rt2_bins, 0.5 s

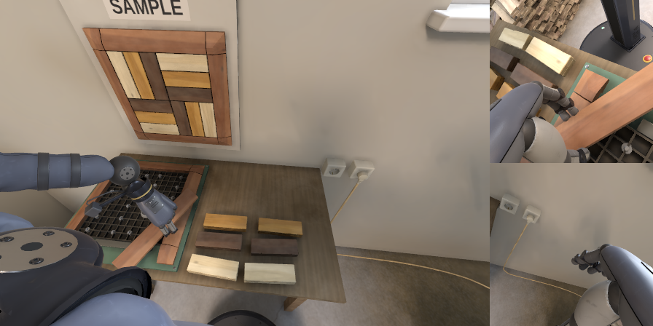R 381 -360 386, 0 0 -100, 100 0 0, 96, tips 15 -12 123, 21 106 124, 4 106 125, -13 107 122, -28 104 102. L 272 387 70, 4 25 -97, 14 96 26, 45, tips 15 -17 124, 24 -76 126, 7 -76 126, -10 -43 56, -22 -42 51. Base. Head 24 47. Camera 123 33 654, 62 28 -73, 41 -91 0

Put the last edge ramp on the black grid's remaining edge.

0 128 128 128 128 128 128 0 128 128 128 128 128 128 128 128 128 128 128 128 128 128 128 100 155 128 128 128 57 175 128 128 128 128 128 128 128 128 128 128 128 128 128 128 128 128 128 128 128 128
